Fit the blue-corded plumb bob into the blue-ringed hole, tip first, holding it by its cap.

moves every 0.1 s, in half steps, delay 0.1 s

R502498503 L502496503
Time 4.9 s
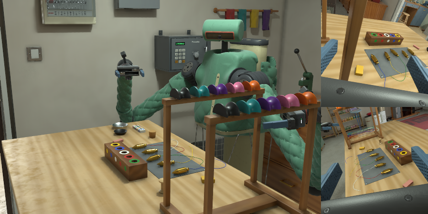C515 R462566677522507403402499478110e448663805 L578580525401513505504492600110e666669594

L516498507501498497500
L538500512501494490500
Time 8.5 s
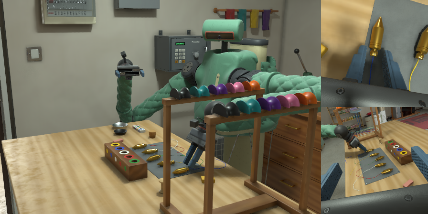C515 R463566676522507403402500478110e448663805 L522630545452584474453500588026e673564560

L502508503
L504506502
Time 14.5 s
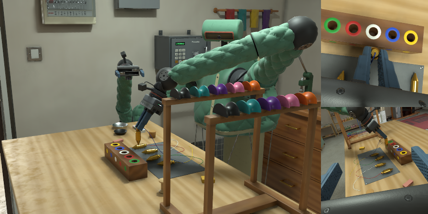C515 R463567677522507403402500478110e448663805 L474601567449583478461501592012e623511565

L461496528499506503500
L475496520
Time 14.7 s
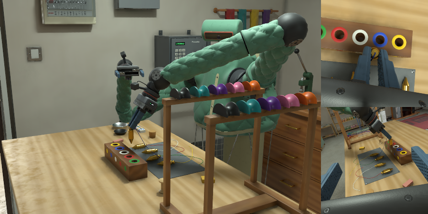C515 R462567677522507403402500478110e448663805 L468601571448583479463500593012e615508567

L486496511500504500500
hold
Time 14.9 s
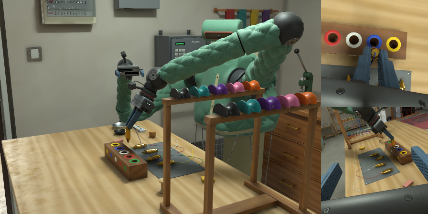C515 R463566677522507403402500478110e448663805 L466601573448583480464500593012e611507567

hold
hold
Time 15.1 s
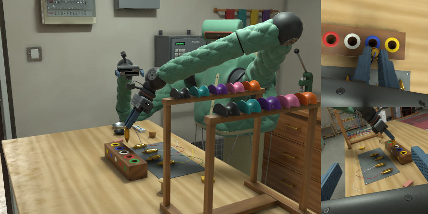C515 R463566677522507403402500478110e448663805 L465601573448583481465500594012e611507567

hold
L502496503
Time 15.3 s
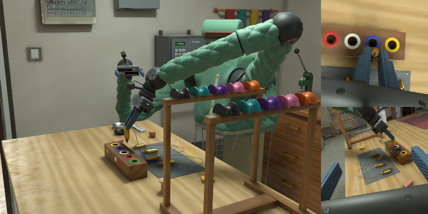C515 R463566677522507403402500478110e448663805 L465601573448583481465500594012e611508567

hold
hold
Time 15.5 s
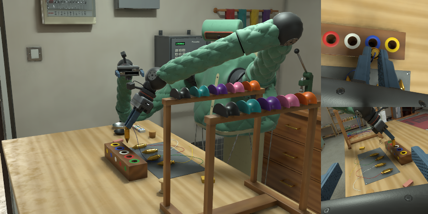C515 R463566677522507403402500478110e448663805 L465601573448583481465500594012e611508567

hold
L492498498
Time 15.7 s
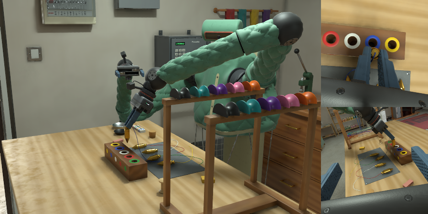C515 R463566677522507403402500478110e448663805 L465601573448583481465500594012e611507567

L481500495
L474502495
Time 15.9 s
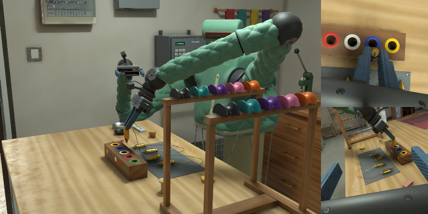C515 R463566677522507403402500478110e448663805 L464601572448583481465500594012e610507567

L474502495e460512496
L478506495
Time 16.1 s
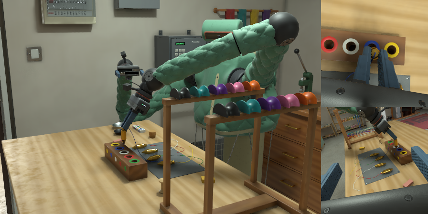C515 R463567677522507403402500478110e448663805 L461602571448583481465500594012e607508568

L484514496
L491518496
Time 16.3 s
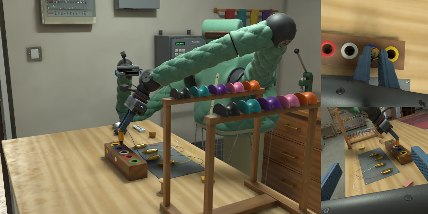C515 R463567677522507403402500478110e448663805 L459604570448583481465500594012e605509567

L497522499
L501526502
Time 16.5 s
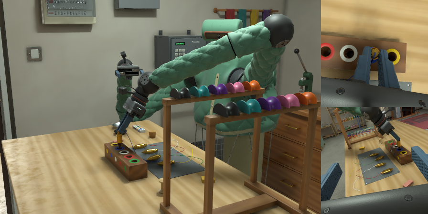C515 R463567677522507403402500478110e448663805 L458606570448583481465500594012e603509567

L502526503
L502524503
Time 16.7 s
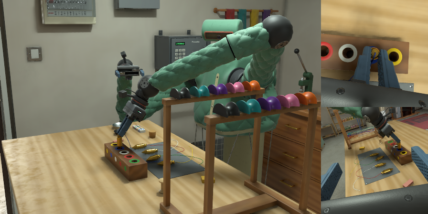C515 R463566677522507403402500478110e448663805 L458609570448583481465500594012e602510567

L502524503
L501522502
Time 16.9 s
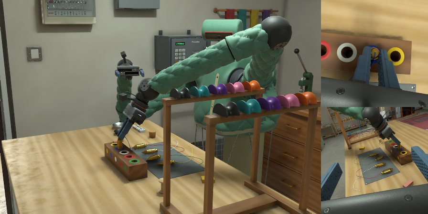C515 R463566677522507403402500478110e448663805 L458612570448583481465500594012e601511566

L501518502
L501512502
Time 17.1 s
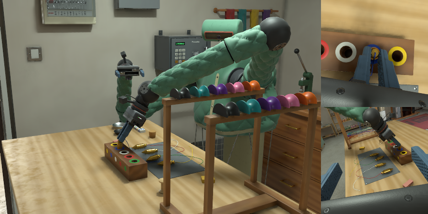C515 R463566677522507403402500478110e448663805 L458615570448583481465500594012e600512566

L501508502
L501504502
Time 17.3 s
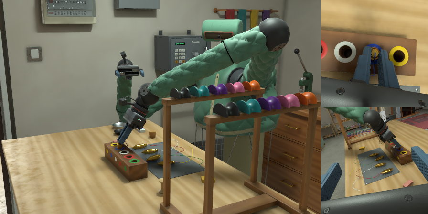C515 R463567677522507403402500478110e448663805 L458616570448583481465500594012e599512566

hold
L502498503
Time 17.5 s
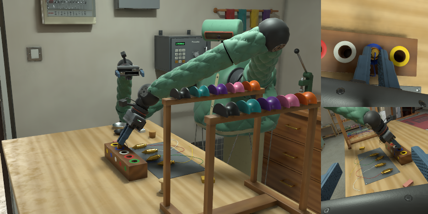C515 R463566677522507403402500478110e448663805 L458617570448583481465500594012e599512565

hold
hold
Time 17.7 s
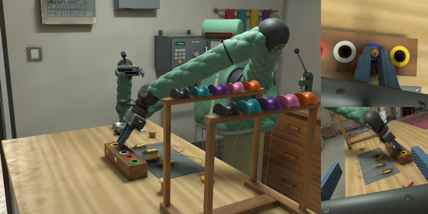C515 R463566677522507403402500478110e448663805 L458617570448583481465500594012e599512565

hold
L501498502
L501500502
L501504502
L501496502
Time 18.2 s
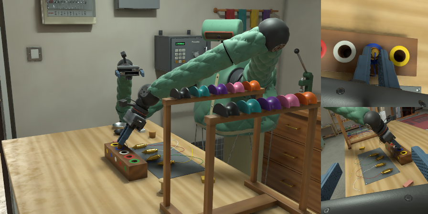C515 R463566677522507403402500478110e448663805 L458617570448583481465500594012e599513565

hold
hold
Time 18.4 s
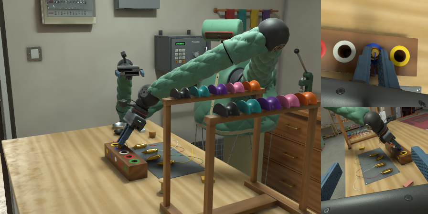C515 R463566677522507403402500478110e448663805 L458617570448583481465500594012e598513565

hold
hold
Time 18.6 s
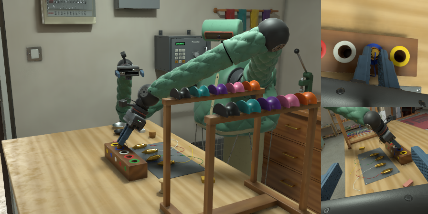C515 R463567677522507403402500478110e448663805 L458617570448583481465500594012e598513566

hold
L501496502500500500524
hold
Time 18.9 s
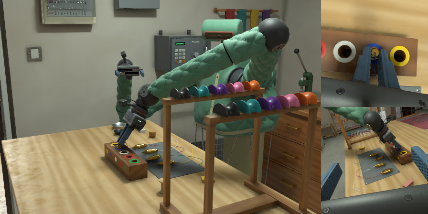C515 R463566677522507403402500478110e448663805 L458617570448583481465500594012e598512566

hold
hold
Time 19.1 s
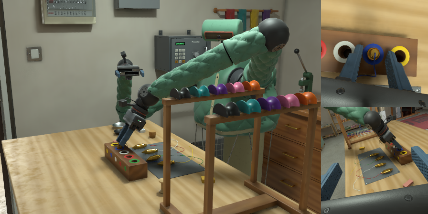C515 R463566677522507403402500478110e448663805 L458617570448583481465500594036e598512566

L502490503
L504472502
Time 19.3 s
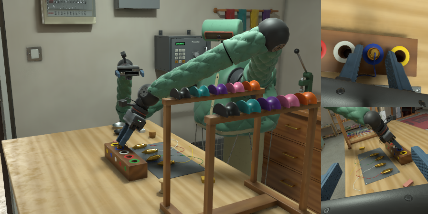C515 R463566677522507403402500478110e448663805 L458617570448583481465500594036e598512566

L508452505499500503500
L520430509
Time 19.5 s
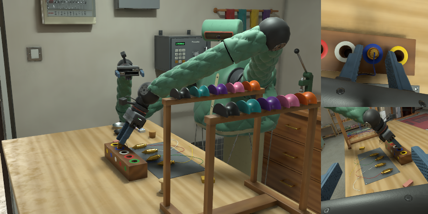C515 R462567677522507403402500478110e448663805 L458614570448583481465500594036e599512566

L532424514
L543424516498500501500
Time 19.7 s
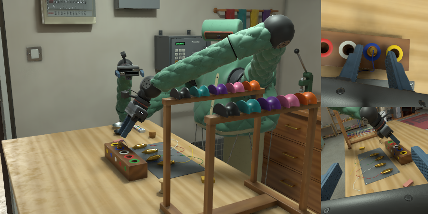C515 R463567677522507403402500478110e448663805 L460607571447582481465500594036e603510567

L546434519
L540452516498500501500
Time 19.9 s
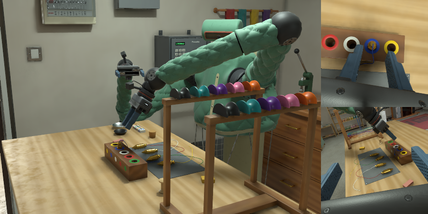C515 R463566677522507403402500478110e448663805 L465599573446582480465500594036e610507568

L528470511
L513486506
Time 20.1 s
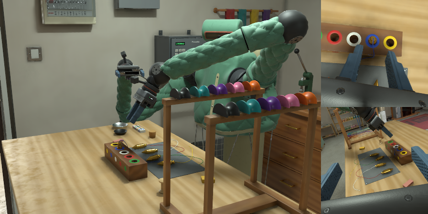C515 R463566677522507403402499478110e448663805 L469595574446582480465501594036e615506568

hold
hold
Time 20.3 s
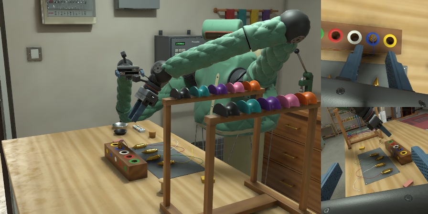C515 R463566677522507403402500478110e448663805 L469594574446582480465501594036e617506568

hold
L502496503
hold
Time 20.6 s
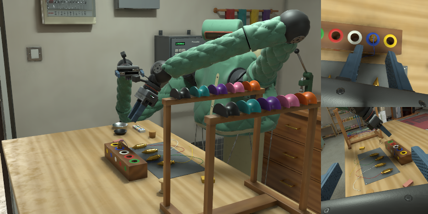C515 R463567677522507403402500478110e448663805 L469595574446582480465501594036e617506568

hold
hold
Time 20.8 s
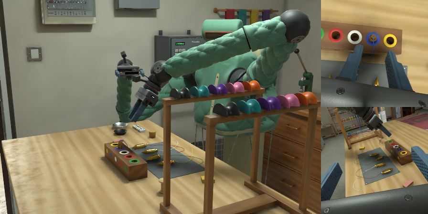C515 R463566677522507403402500478110e448663805 L470594574446582480465501594036e617505568

hold
hold
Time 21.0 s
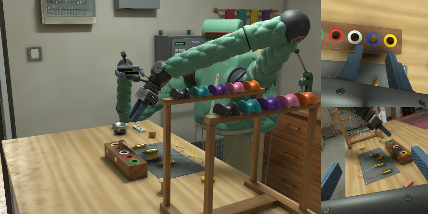C515 R463566677522507403402500478110e448663805 L470594574446582480465501594036e617506568

hold
hold
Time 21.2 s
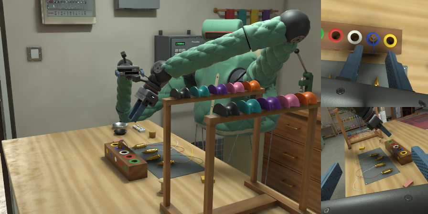C515 R463566677522507403402500478110e448663805 L470594574446582480465501594036e617506568

hold
hold
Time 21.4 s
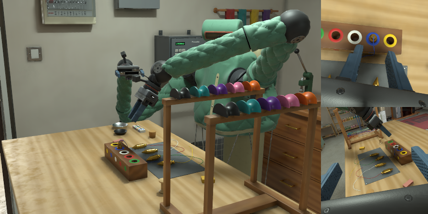C515 R463566677522507403402500478110e448663805 L470594574446582480465501594036e617505568

done
